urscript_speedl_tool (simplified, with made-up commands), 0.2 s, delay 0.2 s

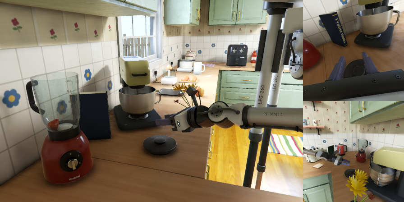R 37 295 686, -72 32 62, 65 -1 76, 44. Camera 419, -1 31 95, 100 2 0

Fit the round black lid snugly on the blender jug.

speedl(in_tool([-0.032, 0.001, 0.010, 0.00, 0.00, 0.00]), a=5)
rq_move(153)
